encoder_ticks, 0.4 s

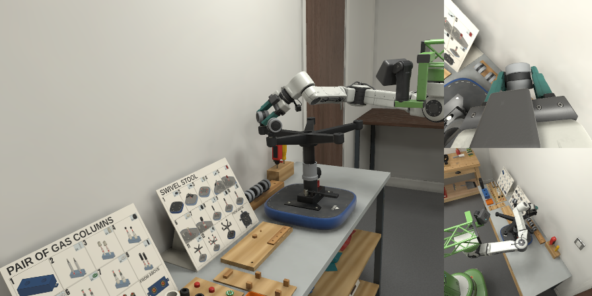R joints 25 92 -82 103 49 -74 19, 993 222 405, 74 21 -64, 63 -53 56, 55. Torso joints 399. Base. Camera 180 1740 729, 55 -80 -25, -83 -55 -6
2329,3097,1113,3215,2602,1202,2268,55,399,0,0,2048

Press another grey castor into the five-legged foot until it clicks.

2334,3084,1109,3230,2588,1201,2279,45,411,0,0,2048
